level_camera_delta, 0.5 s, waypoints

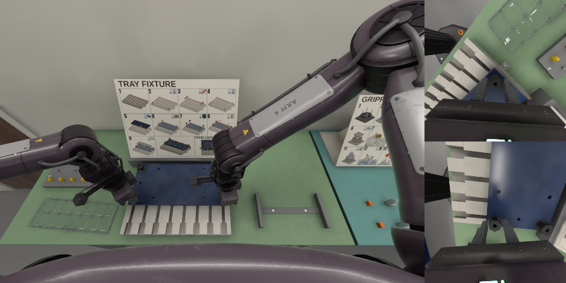R 40 594 198, 0 100 0, -19 0 98, 34. L -276 593 199, 0 100 -1, -63 1 78, 34. Base. Head 0 54. Camera 675, 0 81 58, 100 0 0

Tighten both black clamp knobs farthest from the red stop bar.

R499500499500415500466 L499500501500415501466 B500500500
